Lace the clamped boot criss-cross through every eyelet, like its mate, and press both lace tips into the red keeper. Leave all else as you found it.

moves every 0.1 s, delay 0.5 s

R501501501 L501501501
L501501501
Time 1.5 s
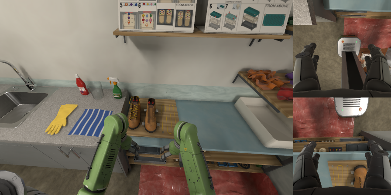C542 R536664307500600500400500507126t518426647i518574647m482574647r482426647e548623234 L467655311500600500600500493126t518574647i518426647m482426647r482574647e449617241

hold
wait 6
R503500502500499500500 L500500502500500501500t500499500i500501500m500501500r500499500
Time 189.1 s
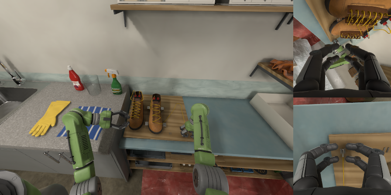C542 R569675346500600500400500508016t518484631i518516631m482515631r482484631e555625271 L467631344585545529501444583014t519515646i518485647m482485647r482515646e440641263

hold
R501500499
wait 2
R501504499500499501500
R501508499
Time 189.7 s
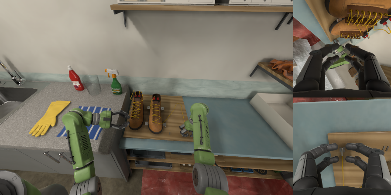C542 R568675346500600500400500508016t518484631i518516631m482515631r482484631e555625271 L467631344585545529501444583014t519515646i518485647m482485647r482515646e440641263

R501510499500499500500
R501509500500499500500
hold
R501502499
hold
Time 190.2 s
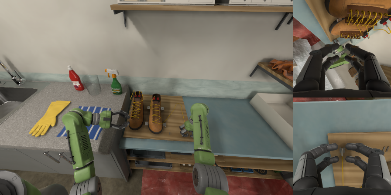C542 R568676346500600500400500507016t518484631i518516631m482515631r482484631e555625271 L467631344585545529501444583014t519515646i518485647m482485647r482515646e440641263

hold
Rt500506500i500495500m500495500r500505500
hold
Ri500495500m500495500r500505500
Rt500503500i500495500m500495500r500505500
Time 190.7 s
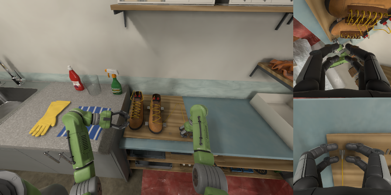C542 R569678346500600500400500506016t518484630i518516630m482515631r482484630e555626271 L467631344585545529501444583014t519515646i518485647m482485647r482515646e440641264

Rt500503500i500495500m500495500r500505500
Rt500503500i500495500m500495500r500505500
Rt500504500i500495500m500495500r500505500
Rt500504500m500500499r500500499
Rt500500499i500498498m500497498r500503498
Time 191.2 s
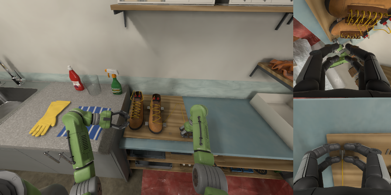C542 R569678346500600500400500506005t518490630i518511631m482510631r482489631e555626271 L467631344585545529501444583014t519515646i518485647m482485647r482515646e440641264

Rt500501497i500495496m500494496r500506496
hold
hold
Rt500502499i500496498
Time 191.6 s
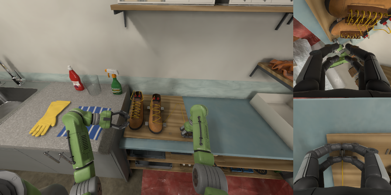C542 R569678346500600500400500506000t518493631i518506631m482508631r482492631e555626271 L467631344585545529501444583014t519515646i518485647m482485647r482515646e440641264

hold
R501499499
R501496499
R501491499
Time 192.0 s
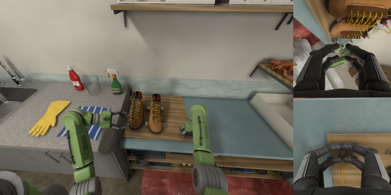C542 R569678346500600500400500506000t518493629i518505629m482508630r482492630e555626271 L467631344585545529501444583014t519515646i518485647m482485647r482515646e440641264

R501487499
R499482499500498499500
R494476498501494498500
R490475497502489496500
R486481496504485495500
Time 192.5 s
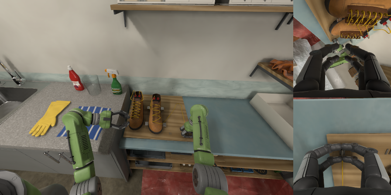C542 R569677346500600500400500506000t518493629i518505629m482508630r482492630e555625271 L467631344585545529501444583014t519515646i518485647m482485647r482515646e440641263

R484486496504483495500
R483488496504483495500
R483489496505483495500t500501500i500499500m500496499r500504499
R482490496505482495500
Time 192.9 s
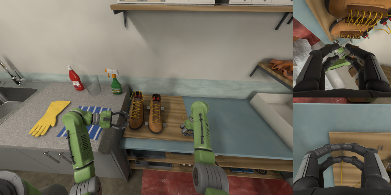C542 R567668345502600502400502500000t518493629i518505629m482508630r482492630e553623270 L467631344585545529501444583014t519515646i518485647m482485647r482515646e440641263

R481492497504482494500m500496498
R481494498504483494500i500498499
R481496498505483495500
R480498498505483495500
